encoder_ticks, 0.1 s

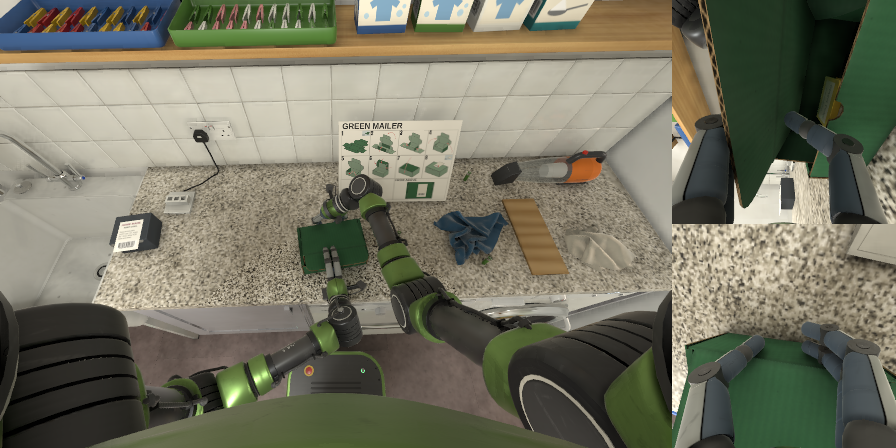R joints -16 20 69 49 -82 76, 593 28 65, 21 21 -95, 35 -93 -13, 40, tips 0 -30 145, 12 27 146, -12 27 146. L joints -60 -14 97 -49 -71 83, 438 19 119, 98 19 -3, -3 0 -100, 16, tips 0 9 141, 12 -23 147, -12 -24 148. Torso joints 816. Base. Head 0 60. Camera 100 0 895, 50 0 -87, 0 -100 0
1871,2280,2837,2606,1117,2911,40,0,-30,145,12,27,146,-12,27,146,1361,1887,3154,1496,1237,2987,16,0,9,141,12,-23,147,-12,-24,148,816,0,0,2048,2047,2730

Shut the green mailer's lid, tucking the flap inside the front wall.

1870,2278,2837,2605,1118,2909,42,0,-31,146,12,27,146,-12,27,146,1417,1892,3237,1663,1174,2844,27,0,21,145,12,-23,146,-12,-23,146,816,0,0,2048,2047,2730
